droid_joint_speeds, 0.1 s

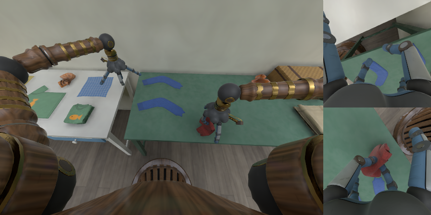R joints 69 100 -110 146 77 -77 -15, 405 -306 929, 0 -11 -99, -3 99 -11, 10, tips 0 -12 179, 116 0 177, 1 17 179, -116 0 177. L joints 49 92 -98 90 92 -82 -118, 747 312 965, 0 0 -100, 94 35 0, 51, tips 0 35 179, 146 0 157, 0 -35 179, -146 0 158. Torso joints 314. Base. Head 0 56. Camera 107 0 1546, 55 0 -83, 1 -100 0

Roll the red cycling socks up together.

[0.02, -0.07, -0.13, -0.11, -0.12, 0.04, -0.10, 1.00, 0.000, 0.000, 0.000, 0.000, 0.000, 0.000, 0.000, 0.000, 0.000, 0.000, 0.000, 0.000, 0.00, 0.00, 0.00, 0.00, 0.00, 0.00, 0.00, 0.74, 0.000, 0.000, 0.000, 0.000, 0.000, 0.000, 0.000, 0.000, 0.000, 0.000, 0.000, 0.000, 0.000, 0.000, 0.000, 0.00, 0.00, 0.00]
